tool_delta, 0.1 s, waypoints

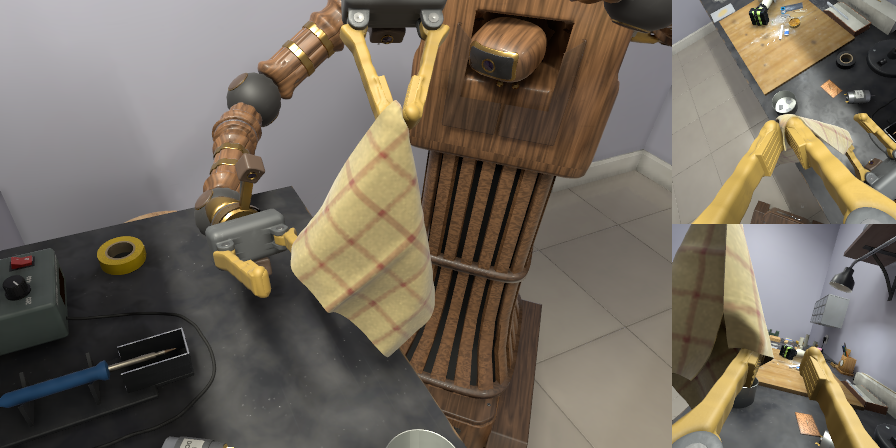R -45 355 377, 46 -31 -83, -88 0 -48, 34. L 57 197 408, 5 68 -73, -100 0 -6, 2. Camera 1261, 1 62 79, 100 -2 0

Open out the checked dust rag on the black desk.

R503507498500500500500 L500499500500500500498
